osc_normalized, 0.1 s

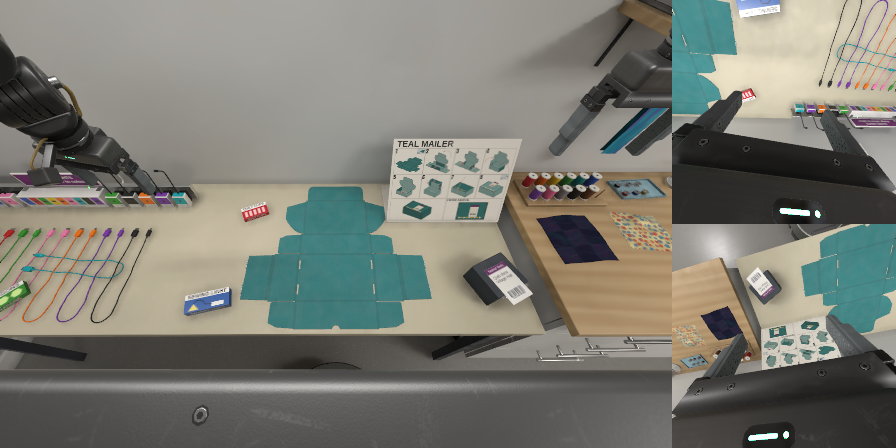R 441 -399 537, 0 0 -100, 0 100 0, 110. L 493 451 399, 14 10 -99, 12 99 12, 110. Base. Head 0 55. Camera 122 0 784, 57 0 -82, 0 -100 0

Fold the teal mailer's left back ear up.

[0.000, 0.000, 0.000, 0.000, 0.000, 0.000, -1.00, 0.092, -0.079, -0.081, 0.022, -0.037, -0.032, -1.00, 0.000, 0.000, 0.000, 0.000, 0.000]
